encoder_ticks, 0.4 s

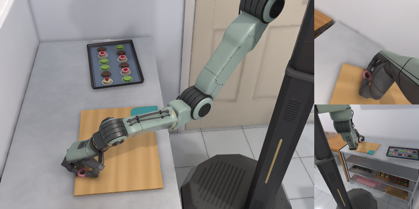R joints -64 35 71 -29 -82 49, 462 591 809, 2 0 -100, 97 22 2, 17, tips 22 30 128, 23 79 130, 8 52 85, -13 49 76. Torso joints 571. Base. Camera -112 1126 1796, 35 -66 -67, -89 -46 0
1316,2449,2858,1714,1120,2609,17,22,30,128,23,79,130,8,52,85,-13,49,76,571,0,0,2048

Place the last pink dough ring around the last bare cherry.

1325,2446,2909,1721,1083,2578,16,22,30,128,23,78,130,8,52,86,-13,49,75,571,0,0,2048
